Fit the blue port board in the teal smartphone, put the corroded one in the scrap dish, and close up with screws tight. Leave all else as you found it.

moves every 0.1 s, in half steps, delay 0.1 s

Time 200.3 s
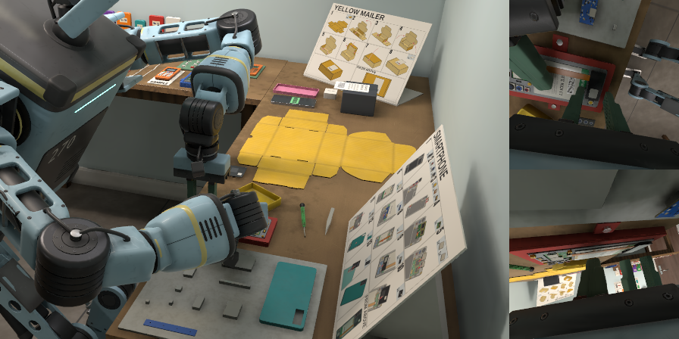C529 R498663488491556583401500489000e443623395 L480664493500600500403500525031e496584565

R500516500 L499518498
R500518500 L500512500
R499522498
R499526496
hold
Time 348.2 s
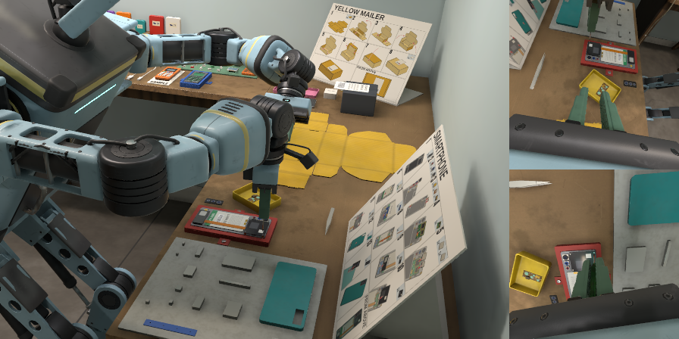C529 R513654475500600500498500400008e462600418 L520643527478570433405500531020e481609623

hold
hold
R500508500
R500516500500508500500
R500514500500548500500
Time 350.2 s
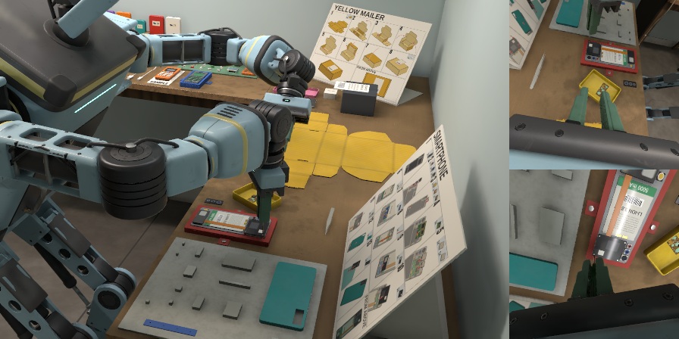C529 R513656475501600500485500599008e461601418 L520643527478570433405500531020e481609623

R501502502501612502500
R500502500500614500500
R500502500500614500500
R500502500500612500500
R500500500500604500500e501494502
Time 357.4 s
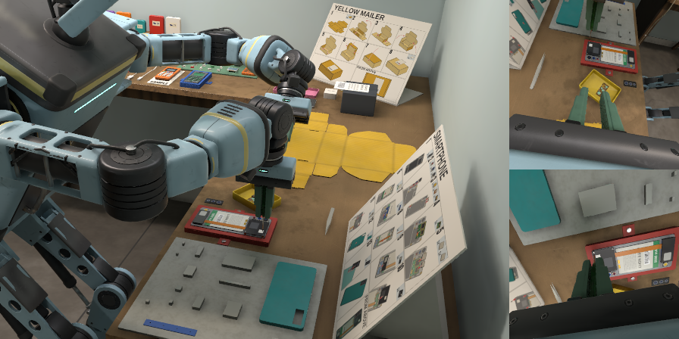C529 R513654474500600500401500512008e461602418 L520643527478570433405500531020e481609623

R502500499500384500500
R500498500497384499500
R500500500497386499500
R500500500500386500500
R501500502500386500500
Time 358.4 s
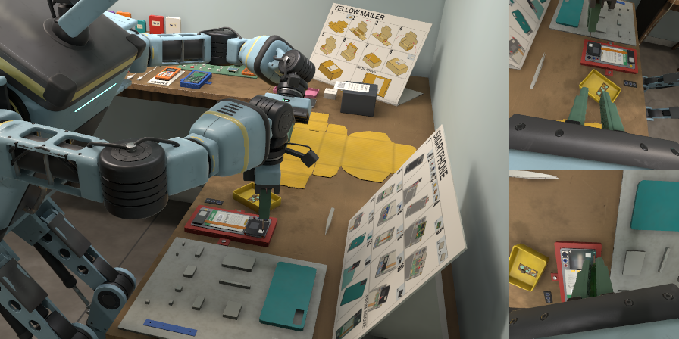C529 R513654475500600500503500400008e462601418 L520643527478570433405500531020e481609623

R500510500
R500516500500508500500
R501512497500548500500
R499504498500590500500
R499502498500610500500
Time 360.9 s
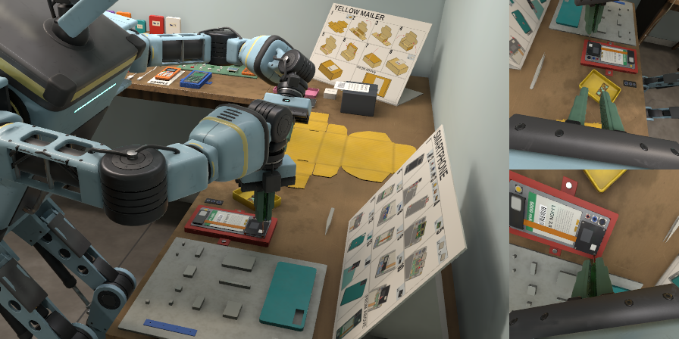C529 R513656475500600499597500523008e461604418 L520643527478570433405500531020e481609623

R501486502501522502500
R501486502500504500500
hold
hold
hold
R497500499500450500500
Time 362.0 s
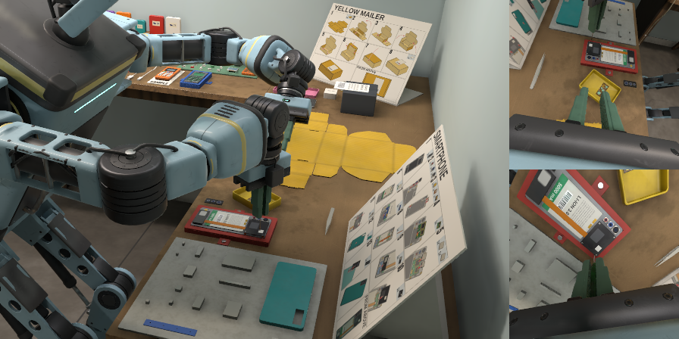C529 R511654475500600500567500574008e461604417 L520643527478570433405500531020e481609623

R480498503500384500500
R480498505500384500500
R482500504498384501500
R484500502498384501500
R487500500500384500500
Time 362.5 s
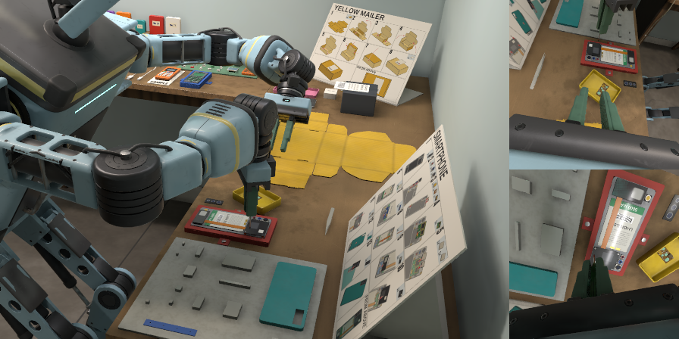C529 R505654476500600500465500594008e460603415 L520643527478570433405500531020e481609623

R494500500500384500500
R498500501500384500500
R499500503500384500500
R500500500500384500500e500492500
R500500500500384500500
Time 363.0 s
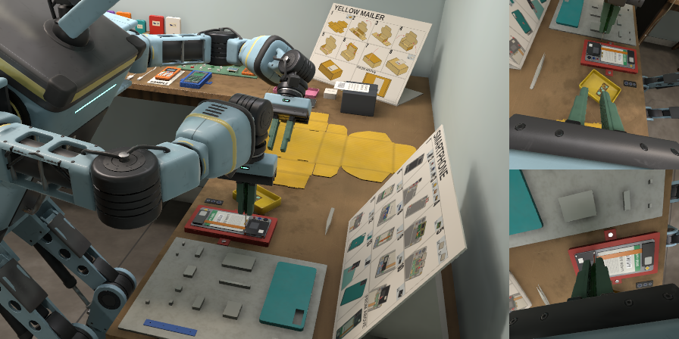C529 R504654477500600500401500511008e460603414 L520643527478570433405500531020e481609623

R502500499499384498500
R500502500500384500500
R500500500498384501500
R500500500497384499500
R501500502499384498500
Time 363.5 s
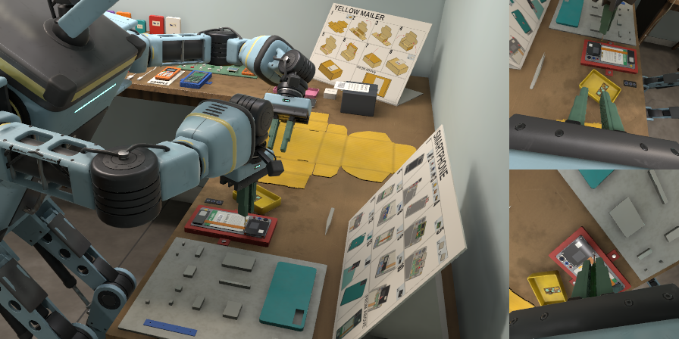C529 R504654476500600500445500417008e460602414 L520643527478570433405500531020e481609623

R500500500500392500500
R500500500498432501500
hold
hold
hold
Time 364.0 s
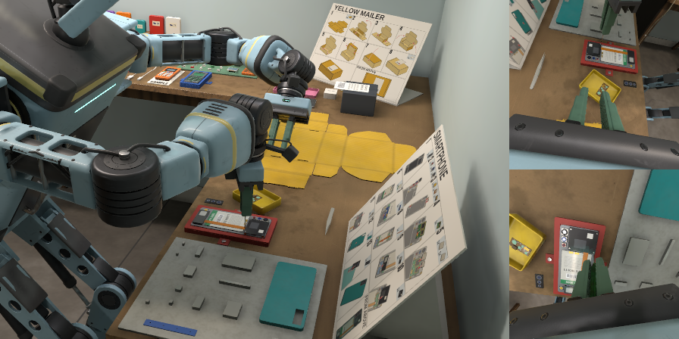C529 R504654477500600499516499401008e460602415 L520643527478570433405500531020e481609623

R502502499
R503504501
R501510502
R500512500500508500500
R500508500502546499500
R500502500502588499500e499498498
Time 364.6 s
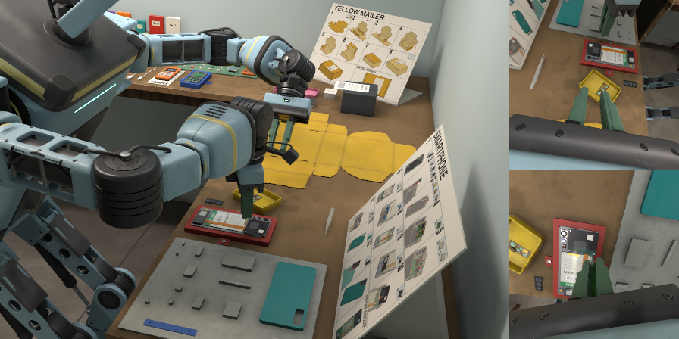C529 R504656477500600499513499401008e460603415 L520643527478570433405500531020e481609623

R500502500503608501500
R500502500501612502500
R500502500500614500500
R498502501500614500500
R498502501502612499500
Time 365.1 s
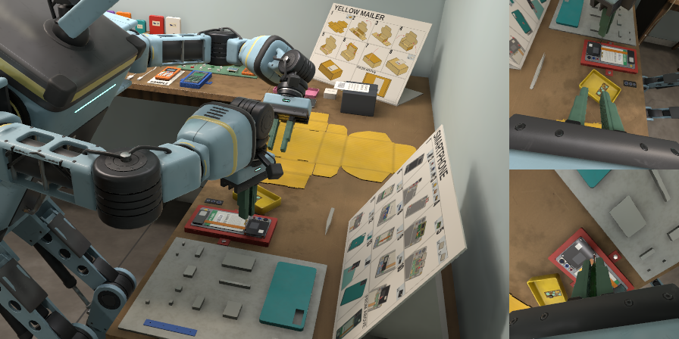C529 R504656477500600499426499433008e460603415 L520643527478570433405500531020e481609623

R500502500502612499500
R500502500502612499500e499498498
R500502500500614500500
R500502500500614500500
R500502500500612500500
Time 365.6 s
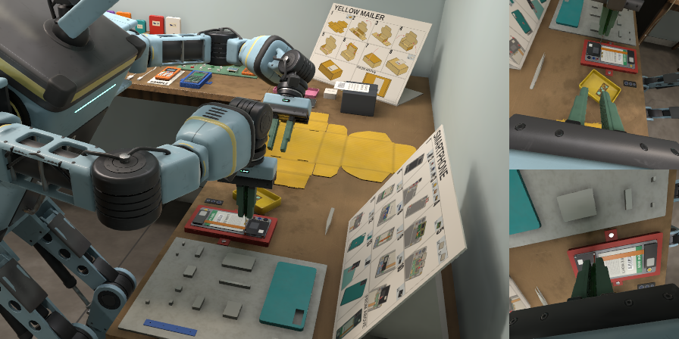C529 R504656477500600500405500532008e460604414 L520643527478570433405500531020e481609623

R500502500502612499500
R500502500502612499500
R500502500500612500500
R500502500501614502500e501498502
R500502500500614500500
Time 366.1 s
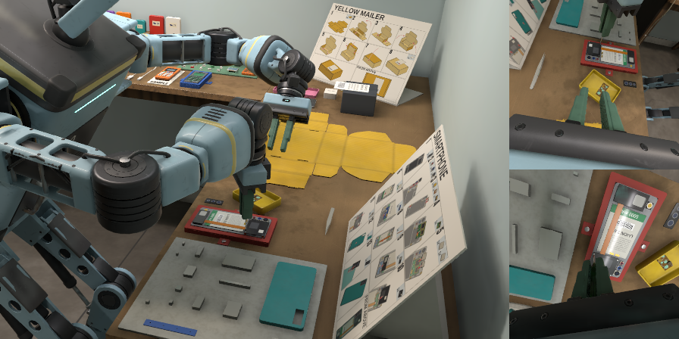C529 R504656477500600500482500598008e460605415 L520643527478570433405500531020e481609623

R500502500500612500500
R500502500500612500500
R500502500502614499500
R500500500502606499500
R500492500501564502500
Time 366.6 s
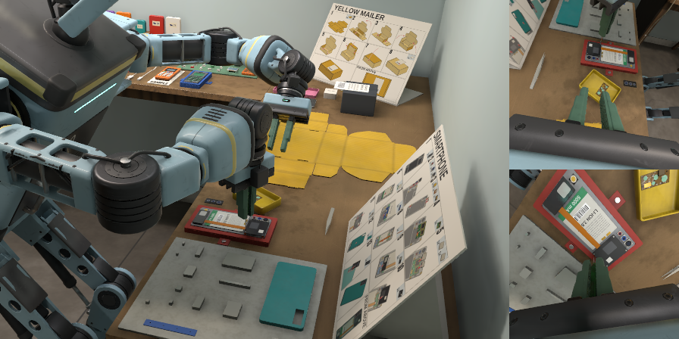C529 R504656477500600500578500562008e460606415 L520643527478570433405500531020e481609623

R501486502501514502500
R501488502500456500500
R500494500499410498500
R499498498499392498500
R499500498498388501500
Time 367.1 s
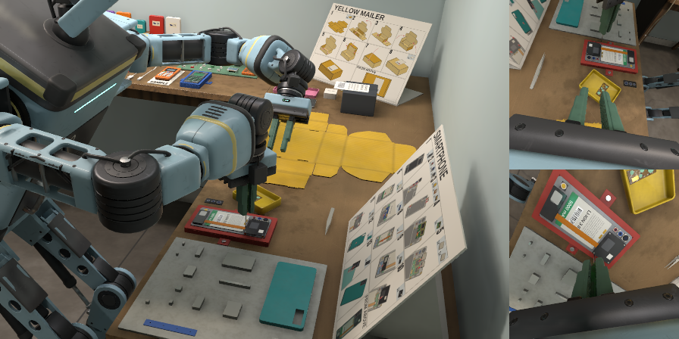C529 R504654477500600500574500567008e460605415 L520643527478570433405500531020e481609623

R500500500498388501500e500490500
R500500500500388500500
R500500500500388500500
R500500500500386500500
R502500499500386500500
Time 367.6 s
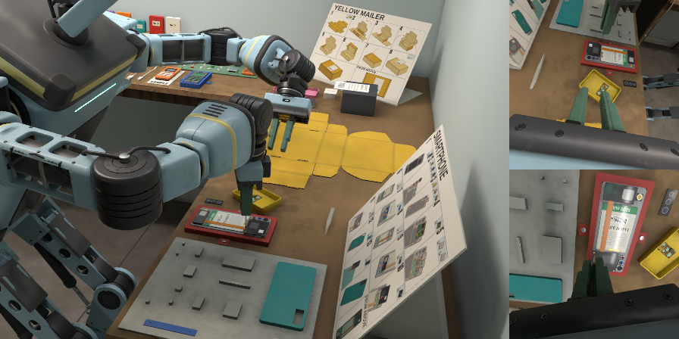C529 R504654477500600500467500595008e460604415 L520643527478570433405500531020e481609623

R502500499500388500500
R500500500500388500500
R500500500500388500500
R500500500500388500500
R500500500500388500500
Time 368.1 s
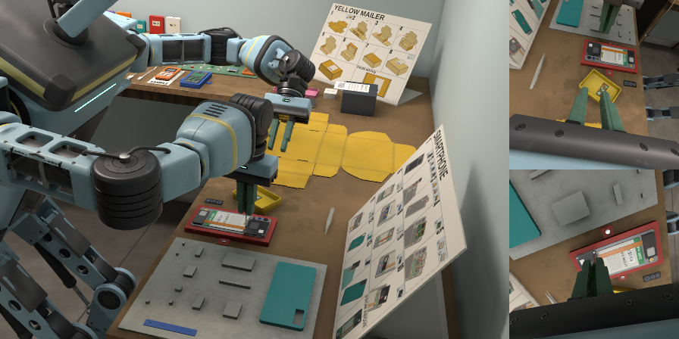C529 R504653477500600500404500527008e460604415 L520643527478570433405500531020e481609623

R500500500499386498500
R500500500499386498500
R500500500498388501500
R500500500498388501500
R500500500500388500500e499492498
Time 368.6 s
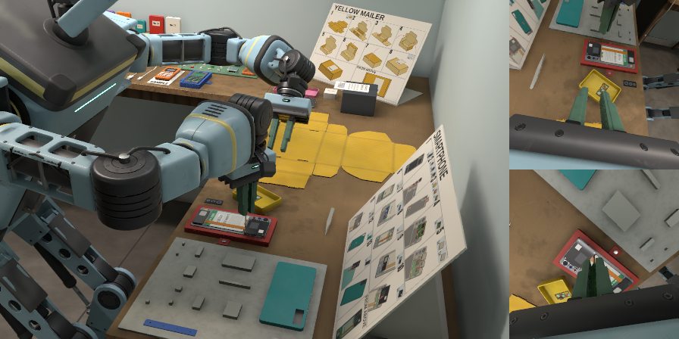C529 R504654477500600500430500429008e460604415 L520643527478570433405500531020e481609623

R500500500500388500500
R500500500498396501500
R501500502500434500500
R500500500500476500500
hold
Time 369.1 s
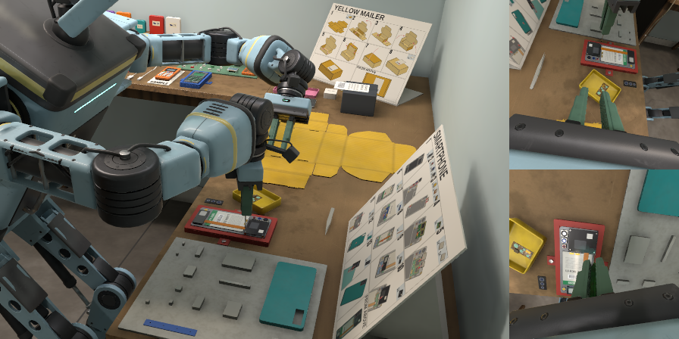C529 R504654477500600500513500401008e460603415 L520643527478570433405500531020e481609623

R500500500
hold
R502508499
R502516499500508500500
R500512500500548500500
R500504500500590500500
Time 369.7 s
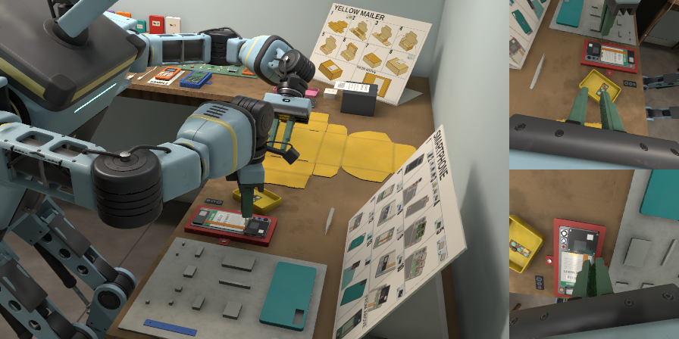C529 R504655477500600500513500401008e460604415 L520643527478570433405500531020e481609623

R500502500502608499500
R500502500502612499500
R500502500500612500500
R500502500500612500500e500498500
R500502500502614499500
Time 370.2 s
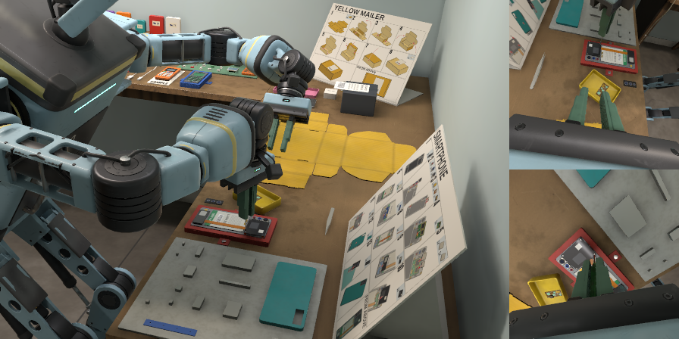C529 R504656477500600499419500441008e460604415 L520643527478570433405500531020e481609623

R500502500502614499500
R500502500500612500500
R500502500500612500500
R500502500502612499500
R500502500502612499500e499500498
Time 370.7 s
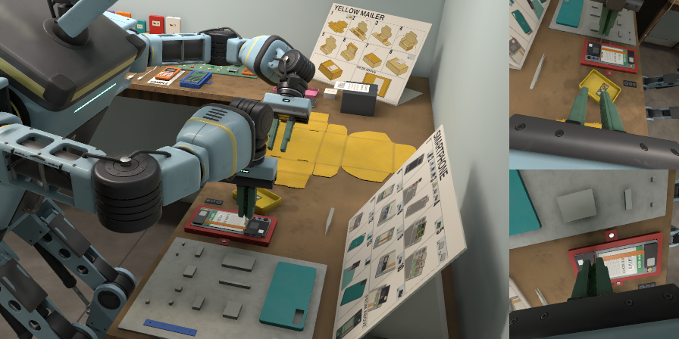C529 R504656477500600499406500533008e460605415 L520643527478570433405500531020e481609623

R498502501500614500500
R498502501500614500500
R501502502500612500500
R501502502503612501500
R500502500502612499500
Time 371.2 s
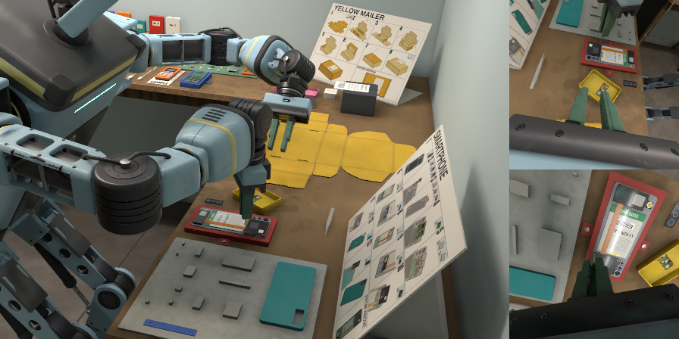C529 R504656477500600499483501599008e460606415 L520643527478570433405500531020e481609623

R500502500500612500500
R500500500501614502500e501500502
R500500500501614502500
R500500500500604500500
R500492500500564500500
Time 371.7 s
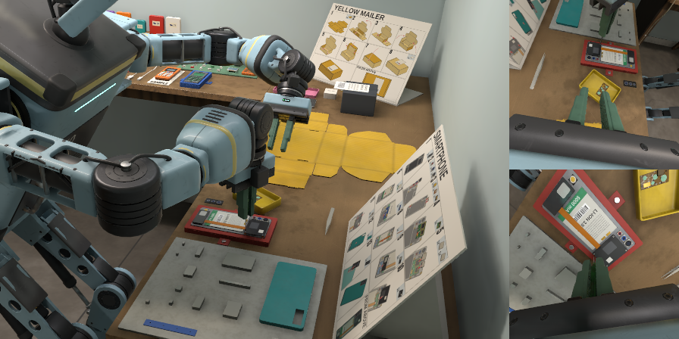C529 R504656477500600500578500562008e460607415 L520643527478570433405500531020e481609623

R500486500500516500500
R500488500500458500500
R500494500500410500500
R500500500500390500500
R500500500500388500500
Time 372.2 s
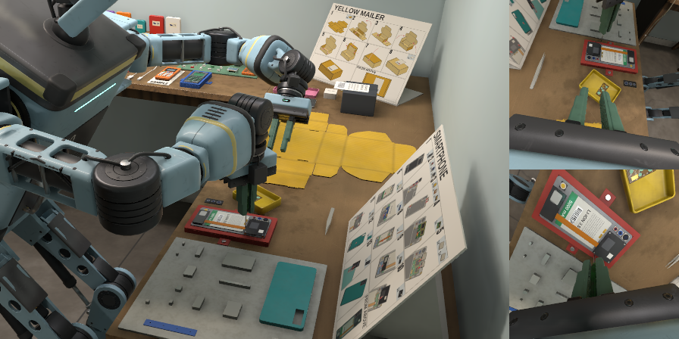C529 R504653477500600500575500566008e460606415 L520643527478570433405500531020e481609623

R500500500499388498500
R500500500499388498500
R499500498500388500500
R499500498500388500500
R500500500500388500500
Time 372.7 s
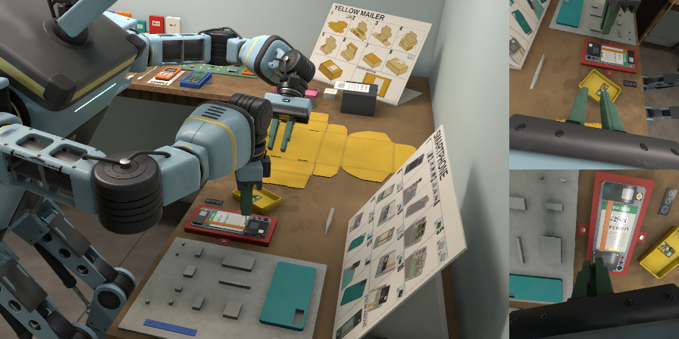C529 R504654477500600500478500598008e460605415 L520643527478570433405500531020e481609623

R500500500498386501500
R502500499498386501500
R502500499500388500500e499492498
R500500500500388500500
R500500500499388498500
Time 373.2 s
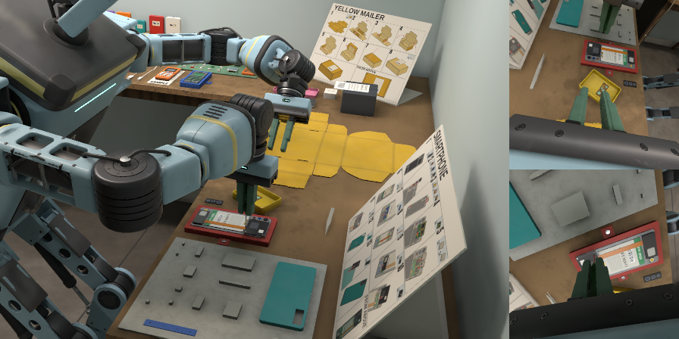C529 R504654477500600500404500528008e460604415 L520643527478570433405500531020e481609623

R501500502500388500500
R500500500500386500500
R500500500500386500500
R500500500500388500500
R501500502498388501500
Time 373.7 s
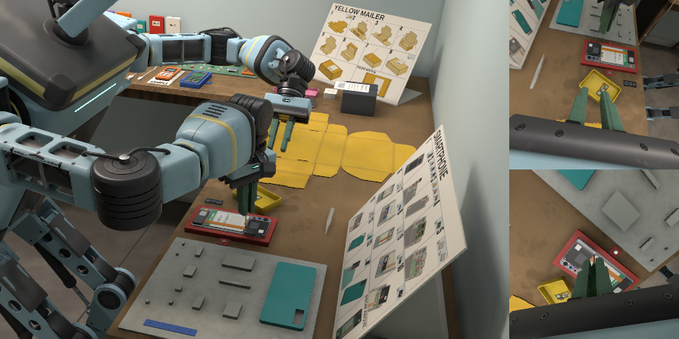C529 R504654477500600500429500429008e460604414 L520643527478570433405500531020e481609623

R501500502497388499500
R500500500500396500500
R499500498500434500500
hold
hold
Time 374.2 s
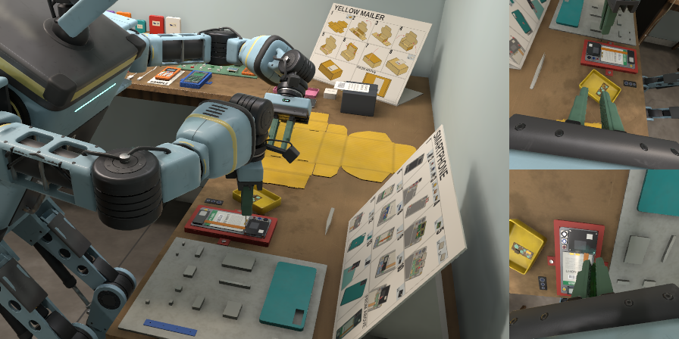C529 R504654477500600500513500401008e460604415 L520643527478570433405500531020e481609623

R501500502500500500500
hold
R500508500
R500516500500508500500
R500512500500548500500
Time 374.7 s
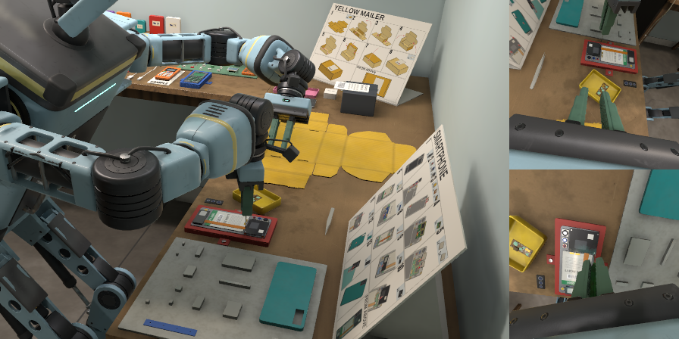C529 R504654477500600500514500401008e460604415 L520643527478570433405500531020e481609623

R500504500500590500500e500498500
R500502500502608499500
R500502500502612499500
R500502500503612501500
R500502500501612502500
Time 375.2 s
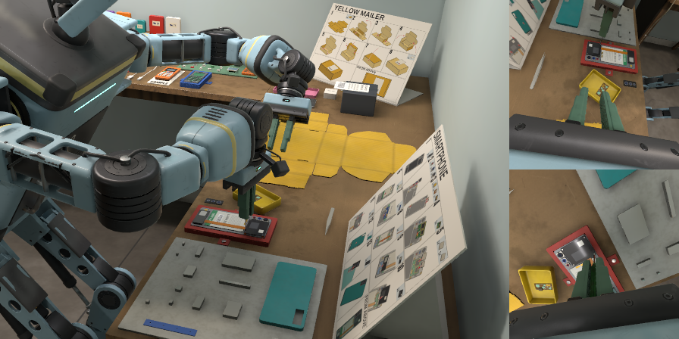C529 R504656477500600500441500419008e460605415 L520643527478570433405500531020e481609623

R500502500500612500500
R500502500500614500500
R500502500502614499500e499500498
R500502500502612499500
R498502501502612499500
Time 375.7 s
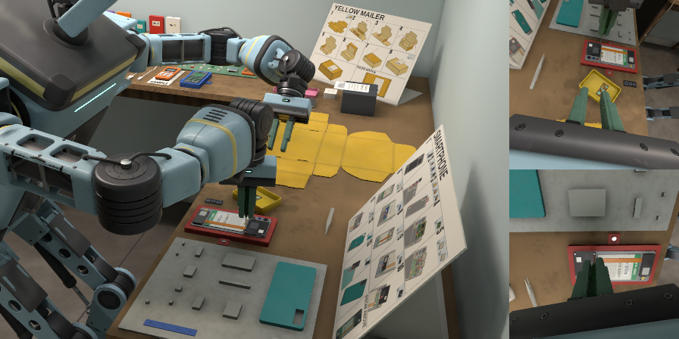C529 R504656477500600500401500513008e460606415 L520643527478570433405500531020e481609623

R498500501500614500500
R500500500500614500500
R501500502500612500500
R501500502502612499500
R500500500502612499500e499500498
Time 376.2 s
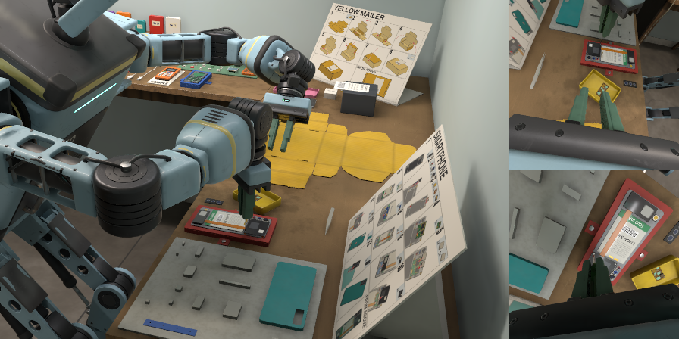C529 R504656477500600500464500593008e460607415 L520643527478570433405500531020e481609623

R499500498501612502500
R500500500501612502500
R501500502500614500500
R500500500500614500500
R500500500500604500500
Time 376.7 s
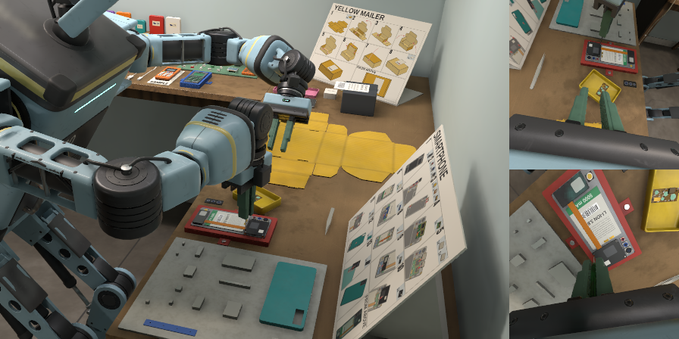C529 R504656477500600500564500577008e460608415 L520643527478570433405500531020e481609623

R500492500500566500500
R500484500500516500500
R500488500500456500500
R500496500500410500500
R500500500500390500500
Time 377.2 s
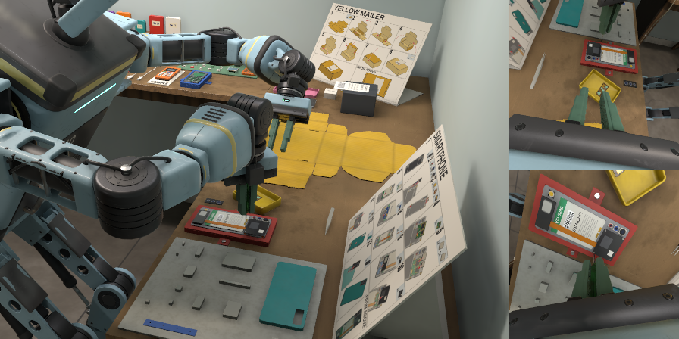C529 R504654477500600500587500550008e460608415 L520643527478570433405500531020e481609623

R500500500500388500500
R500500500500388500500
R502500499499386498500
R502500499499386498500
R500500500500386500500
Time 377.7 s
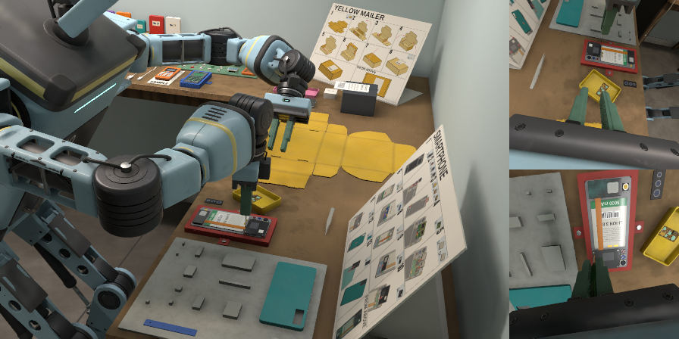C529 R504654477500600500500500600008e460607415 L520643527478570433405500531020e481609623

R500500500498388501500e499488498
R500500500499388498500
R500500500500386500500
R499500498498388501500
R500500500500388500500
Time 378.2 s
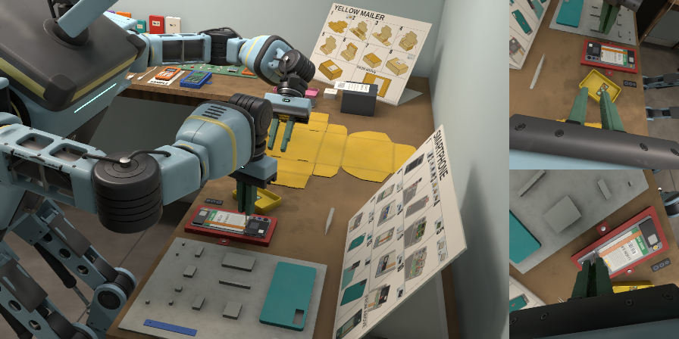C529 R504654477500600500412500547008e460605415 L520643527478570433405500531020e481609623

R500500500500386500500
R500500500500386500500
R500500500500388500500
R500500500498388501500
R500500500497386499500
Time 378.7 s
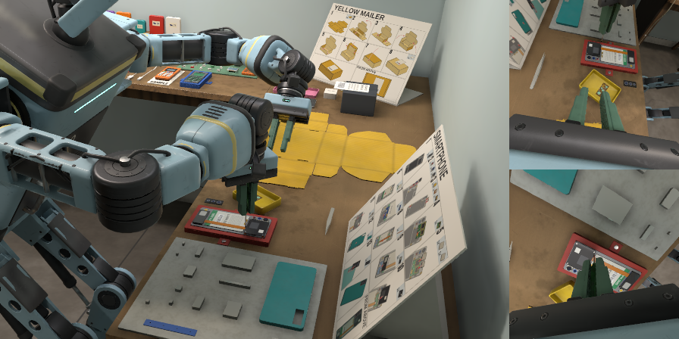C529 R504654477500600500416500446008e460605415 L520643527478570433405500531020e481609623

R501500502499386498500
R500500500500388500500
R500500500498396501500
R500500500500434500500
R500500500
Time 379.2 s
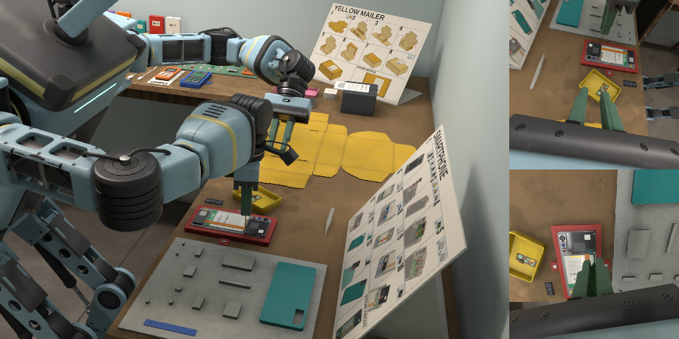C529 R504654477500600500505500400008e460604415 L520643527478570433405500531020e481609623

R500500500500496500500
R500500500
hold
hold
R500508500
R499516498500508500500
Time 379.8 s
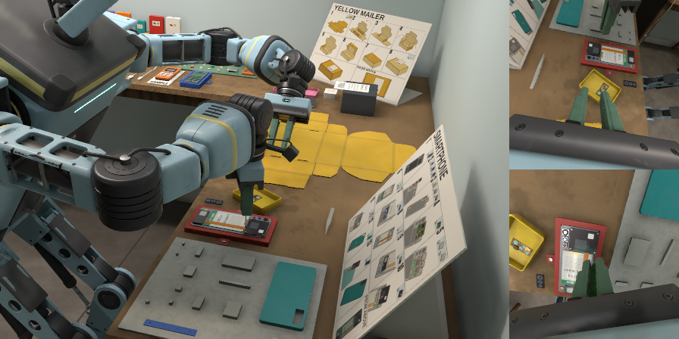C529 R504654477500600500515500401008e460604415 L520643527478570433405500531020e481609623

R499514498500548500500
R500504500500590500500
R500502500501610502500e500498500
R500502500503612501500
R500502500502612499500
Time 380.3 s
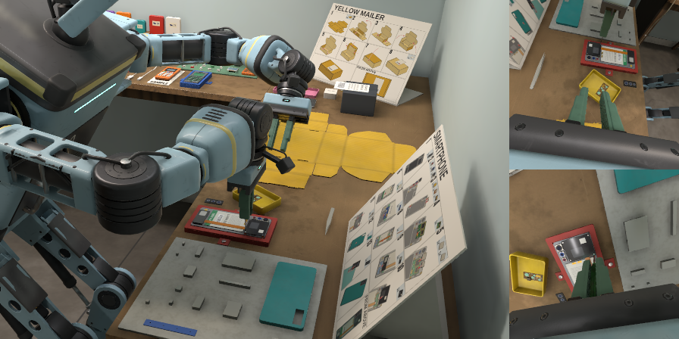C529 R504656477500600500460500408008e460605415 L520643527478570433405500531020e481609623

R500502500500612500500
R500502500500612500500
R500502500500614500500
R500502500500614500500
R500502500502612499500
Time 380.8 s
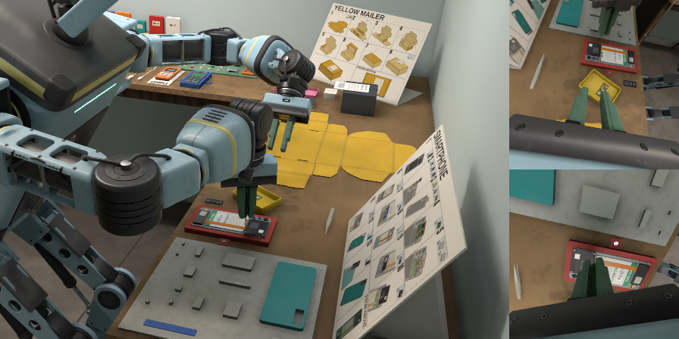C529 R504656477500600500400500491008e460607415 L520643527478570433405500531020e481609623

R500502500502612499500
R500502500500612500500e500500500
R500502500500612500500
R500502500500614500500
R500502500500614500500
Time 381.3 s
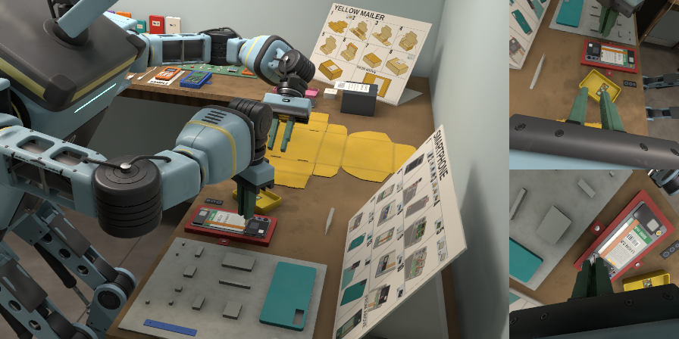C529 R504656477500600500444500583008e460607415 L520643527478570433405500531020e481609623

R500502500500612500500
R500502500502612499500
R500500500502614499500
R500500500501614502500
R500500500501612502500e501500502
